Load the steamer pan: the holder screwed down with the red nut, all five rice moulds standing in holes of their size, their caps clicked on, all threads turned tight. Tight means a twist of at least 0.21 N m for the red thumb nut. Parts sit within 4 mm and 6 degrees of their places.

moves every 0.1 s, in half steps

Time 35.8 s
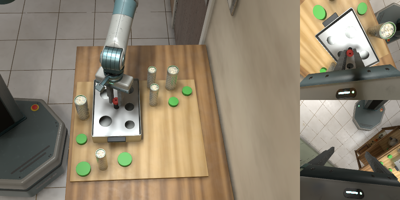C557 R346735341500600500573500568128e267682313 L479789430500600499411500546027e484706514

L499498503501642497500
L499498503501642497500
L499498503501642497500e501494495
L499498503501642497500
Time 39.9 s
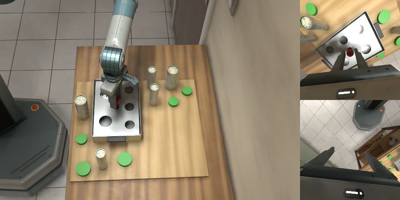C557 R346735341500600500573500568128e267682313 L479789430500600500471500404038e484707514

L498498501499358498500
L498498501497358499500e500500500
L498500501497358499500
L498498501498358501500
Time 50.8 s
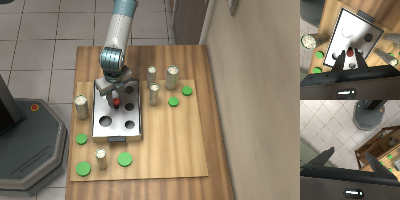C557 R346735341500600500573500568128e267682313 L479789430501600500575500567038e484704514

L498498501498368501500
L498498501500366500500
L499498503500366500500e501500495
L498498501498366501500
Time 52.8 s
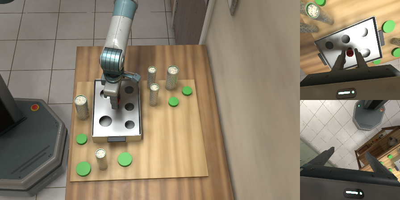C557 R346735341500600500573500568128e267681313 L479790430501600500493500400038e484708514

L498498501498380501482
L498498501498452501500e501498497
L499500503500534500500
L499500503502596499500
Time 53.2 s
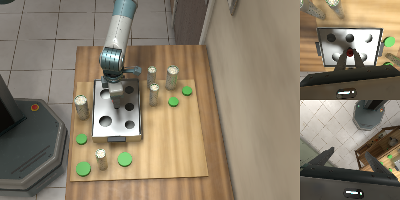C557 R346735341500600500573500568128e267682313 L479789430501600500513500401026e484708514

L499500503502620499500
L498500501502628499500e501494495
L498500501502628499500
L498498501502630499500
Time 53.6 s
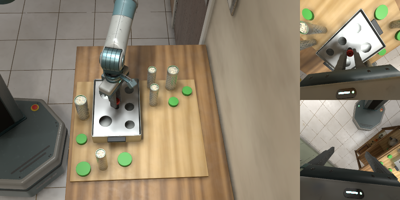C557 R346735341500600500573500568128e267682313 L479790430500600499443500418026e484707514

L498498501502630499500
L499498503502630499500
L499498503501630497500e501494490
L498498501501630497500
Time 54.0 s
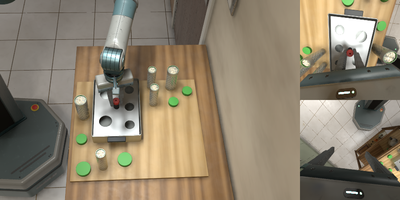C557 R346735341500600500573500568128e267682313 L479790430500600500402500480026e484707514

L498498501501630497500
L498498501501630497500
L498498501501630497500e501494490
L498498501501630497500
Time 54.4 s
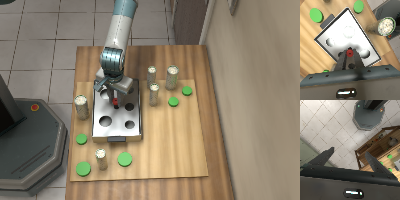C557 R346735341500600500573500568128e267682313 L479790430500600500415500553026e484706514

L498498501501630497500
L498498501502630499500
L498498501502624499500e501496495
L498498501502590499500
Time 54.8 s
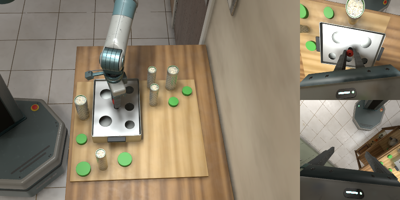C557 R346735341500600500573500568128e267682313 L479790430501600500472500596027e484706514

L498498501500550500500
hold
hold
hold
hold
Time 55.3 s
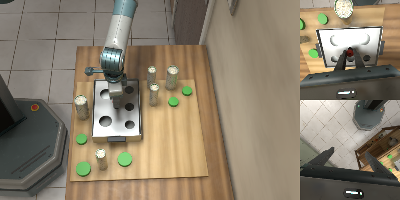C557 R346735341500600500573500568128e267682313 L479790430500600500485500599027e484705514

L498498501500546500500
L498498501502590499500
L498498501502622499500e501496495
L498498501502624499500
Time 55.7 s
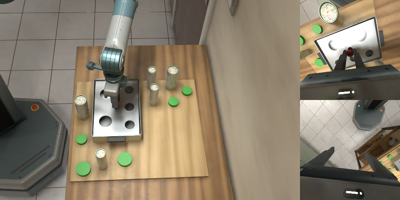C557 R346735341500600500573500568128e267681313 L479790430501600500524500597027e484705513

L498498501500590500500
L498498501500550500500
hold
hold
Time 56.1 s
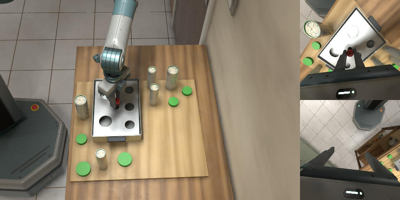C557 R346735341500600500573500568128e267681313 L479790430501600500559500581027e484705514

hold
L498498501500502500504
hold
hold
L498498501500500500515
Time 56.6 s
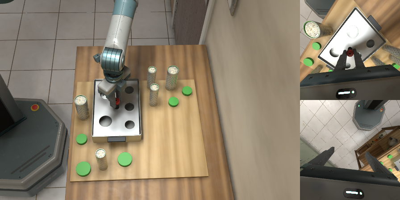C557 R346735341500600500573500568128e267681313 L479790430500600500560500580040e484705513

hold
hold
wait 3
L499474503
L505450504
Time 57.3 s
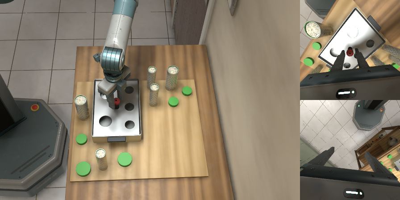C557 R346735341500600500573500568128e267681313 L479788430500600500560500580042e484704514

L522432510
L542432517
L574440529e494474526
L602446536500500500506
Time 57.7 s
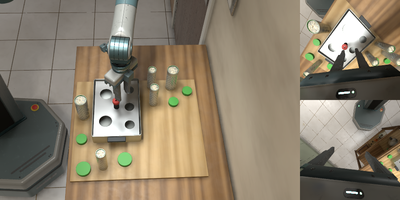C557 R346735341500600500573500568128e267681313 L488777433500600500560500580042e483700517

L619450542
L624454544499500498513
L616462542
L602476536
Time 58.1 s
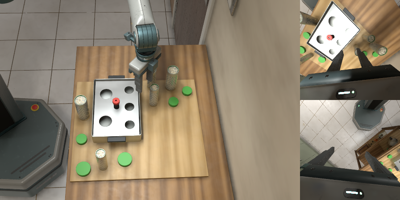C557 R346735341500600500573500568128e267681313 L508770439500600499560501580055e483698521

L573500527
L545522518
L521524509
L507514505502500499500
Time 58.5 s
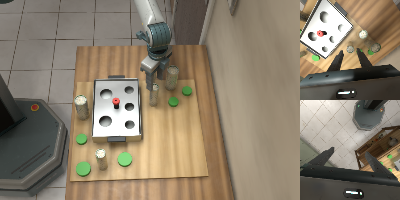C557 R347735341500600500573500568128e267681313 L517773442500600499560500580055e483699521

L501504502
hold
hold
L498514501
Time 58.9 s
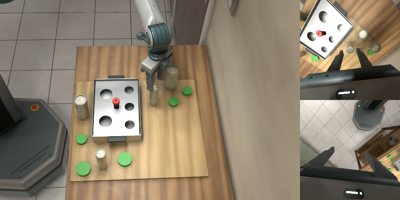C557 R346735341500600500573500568128e267681313 L517773442500600500560500580055e483700521

L498532501
Re504502500 L498554501e502514492
L498564501
L498562501
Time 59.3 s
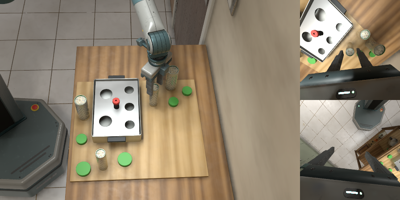C557 R346735341500600500573500568128e267682313 L517782442500600500560500580055e483702520

L498548501
L498528501
hold
hold
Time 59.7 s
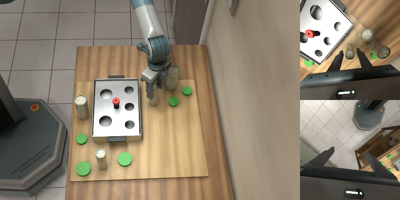C557 R346735341500600500573500568128e267682313 L517788442500600500560500580055e483704520

L498498501499500498460
L498496501499500498460
L498496501500500500462
hold
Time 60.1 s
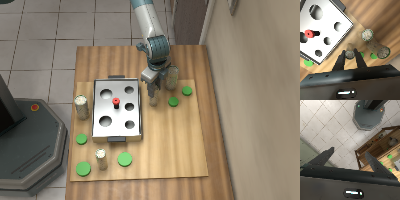C557 R346735341500600500573500568128e267682313 L517788442501600500560500580035e483704520

L497498499
hold
hold
hold
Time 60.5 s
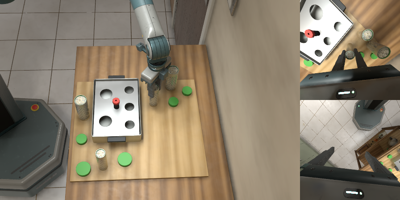C557 R346735341500600500573500568128e267682313 L517788442501600500560499580035e483704520

L496474500
L492448498
L484414496
L474392492
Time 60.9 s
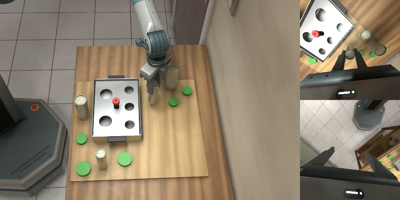C557 R347735341500600500573500568128e267682313 L516781442501600500560500580035e483702520

L464384486e498454497
L453388479
L432406470
L413424460
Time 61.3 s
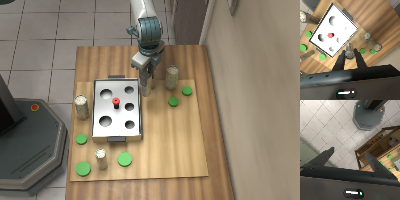C557 R346735341500600500573500568128e267682313 L509763439501600500560500580035e482695520

L406446457
L413466460
L433504472
L457540481
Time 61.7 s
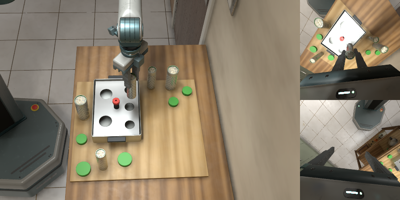C557 R346735341500600500573500568128e267682313 L493757432501600500560499580035e483692517

L477560492
L492558498
L497538502
hold
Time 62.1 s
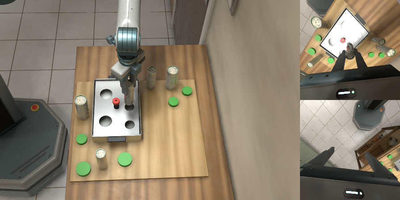C557 R347735341500600500573500568128e267682313 L492766431500600500560500580035e483696516

hold
hold
hold
hold
L500514500
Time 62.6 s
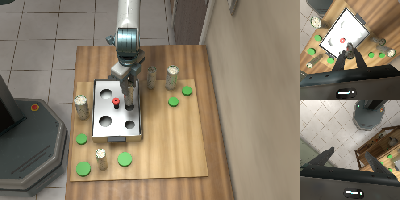C557 R346735341500600500573500568128e267682313 L492767431501600500560500580035e483696516

L500528500e502504492
L500542500
L500544500
L498544501
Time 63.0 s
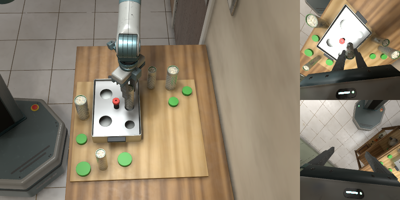C557 R346735341500600500573500568128e267682313 L492774431501600500560500580035e484698515

L498542501
L498546501
L498550501
L498550501
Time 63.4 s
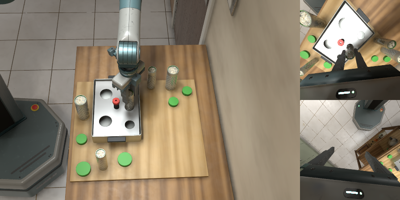C557 R346735341500600500573500568128e267682313 L492782431500600500560500580035e484701515

L498540501
L499524503
L498510501
hold
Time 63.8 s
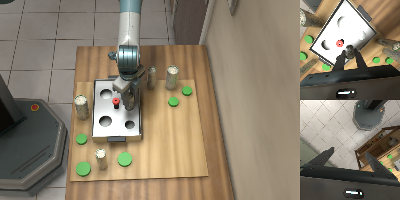C557 R346735341500600500573500568128e267682313 L492787431501600500560500580035e484703514

hold
hold
L498500501500500500515
hold
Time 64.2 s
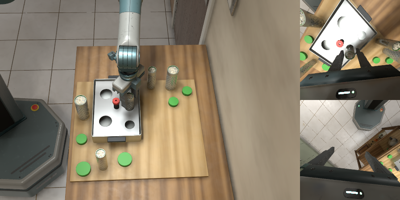C557 R346735341500600500573500568128e267682313 L492787431501600500560500580050e484703514

hold
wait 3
L498476501
L499454503
L501428506
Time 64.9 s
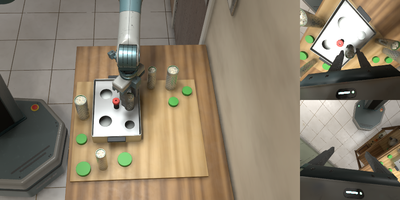C557 R346735341500600500573500568128e267682313 L492785431501600500560500580050e484703515

L506418515
L520428535e493472532
L535448556500500500503e489480545
L551466581e484492565
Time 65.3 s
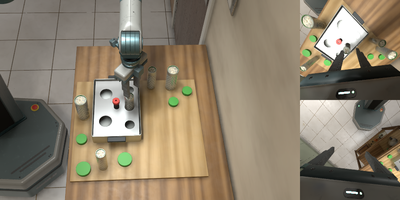C557 R346735341500600500573500568128e267681313 L494773434501600500560500580050e483698520

L561476599500500500503e480500574
L569478608e477500576
L567482609
L561490599
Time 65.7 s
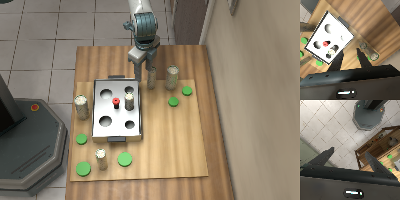C557 R346735341500600500573500568128e267682313 L507769452501600499560500580054e479698533

L551502581
L535518556
L519530533
L509526516
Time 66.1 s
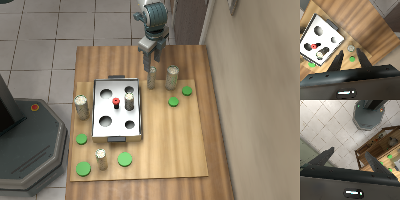C557 R346735341500600500573500568128e267682313 L514770463500600499560500580054e476700540

hold
hold
hold
L496498500
